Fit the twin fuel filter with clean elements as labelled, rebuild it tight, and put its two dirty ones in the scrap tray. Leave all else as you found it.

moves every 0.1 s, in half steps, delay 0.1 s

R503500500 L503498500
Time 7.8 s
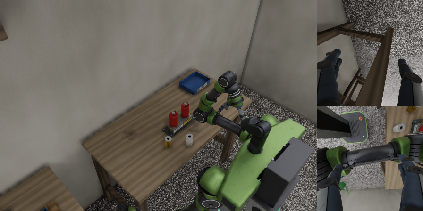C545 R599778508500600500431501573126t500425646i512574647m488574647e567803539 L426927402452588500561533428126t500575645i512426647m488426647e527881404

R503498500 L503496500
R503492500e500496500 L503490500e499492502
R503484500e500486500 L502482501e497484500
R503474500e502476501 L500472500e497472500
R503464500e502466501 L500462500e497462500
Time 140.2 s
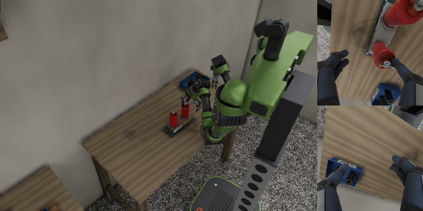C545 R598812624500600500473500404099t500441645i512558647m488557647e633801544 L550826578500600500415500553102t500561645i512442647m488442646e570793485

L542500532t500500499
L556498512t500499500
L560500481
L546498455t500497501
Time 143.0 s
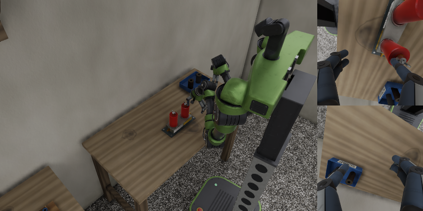C545 R599812625500600500473500404099t500441645i512558647m488557647e633801544 L559826574501600501418500557098t500557646i512442647m488442646e573795480

L490504487
L501502499
L511496511t500501499
L513474513
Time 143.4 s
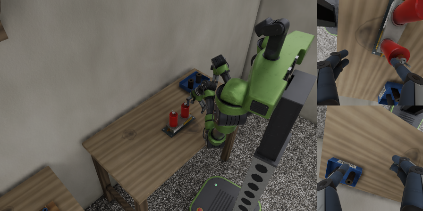C545 R598812624500600500473500404099t500441645i512558647m488557647e632800544 L559826574500600501417500556099t500558646i512442647m488442646e573795480

L507448510t500501499
L487428498500492500500t500501500
L465422484500492500500
L434428467500488500500
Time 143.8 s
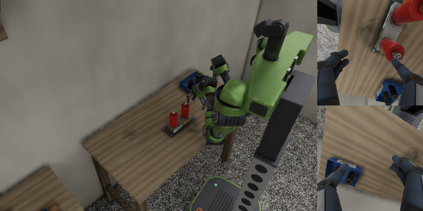C545 R598812624500600500473500404099t500441645i512558647m488557647e632800544 L559819575500600501415500553100t500559645i512442647m488442646e573793484

L410438451499484501500
L395446443499482501500
L389450441499482501500
L388452442500482500500
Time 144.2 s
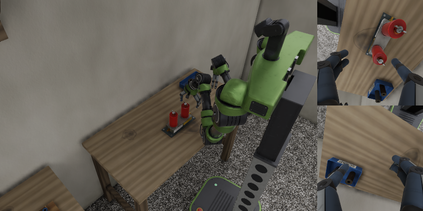C545 R598812624500600500473500404099t500441645i512558647m488557647e632800545 L545809569500600500411500546100t500560645i512442647m488442646e570793484

L392454443500482500500
L403458449500484500500
L420466458499488501500
L448476470499492501500
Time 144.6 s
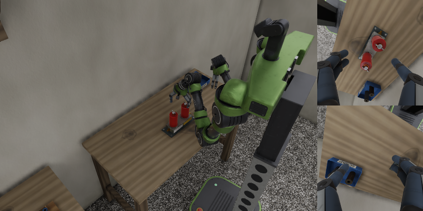C545 R598812624500600500473500404099t500441645i512558647m488557647e632800545 L529803561500600501407500538100t500560645i512442647m488442646e564793483

hold
L489494491
hold
hold
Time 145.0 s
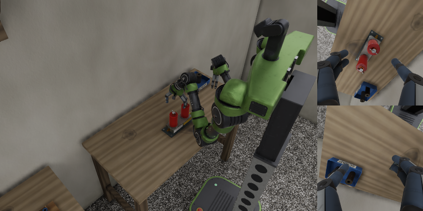C545 R598812624500600500473500404099t500441645i512558647m488557647e632801545 L524800558500600500406500535100t500560645i512442647m488442646e562793484

hold
hold
hold
L501498496
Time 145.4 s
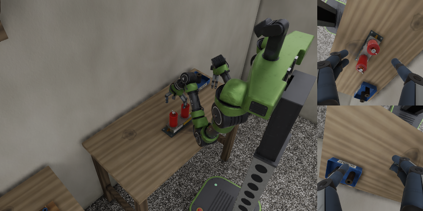C545 R598812624500600500473500404099t500441645i512558647m488557647e633801544 L524801559500600500406500535100t500560645i512442647m488442646e561793484

hold
hold
hold
hold
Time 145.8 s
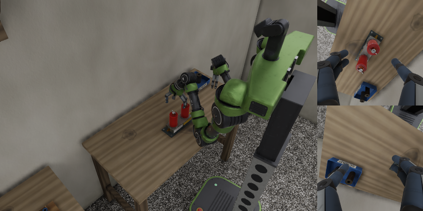C545 R598812624500600500473500404099t500441645i512558647m488557647e632801545 L524800558500600500406500535100t500560645i512442647m488442646e561793484

done
